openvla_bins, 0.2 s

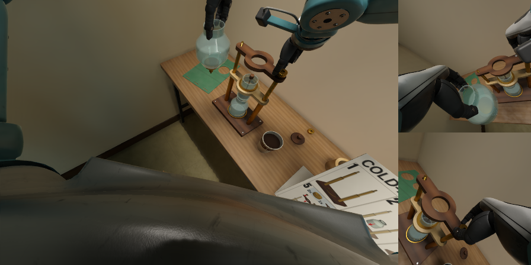R 239 -183 388, 1 43 90, 65 -69 32, 7, tips 24 33 122, 15 66 126, 6 45 63. L 43 -274 342, 0 44 90, -48 79 -38, 49, tips 15 -12 124, 21 -76 125, 4 -77 125. Base. Camera 1350, 0 -44 -90

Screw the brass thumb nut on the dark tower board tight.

128 128 128 128 128 128 50 125 120 129 128 133 128 128 128 131 128 128 128 128 128 128 90 128 128 128 128 128 128 128 128 128 128 128 128
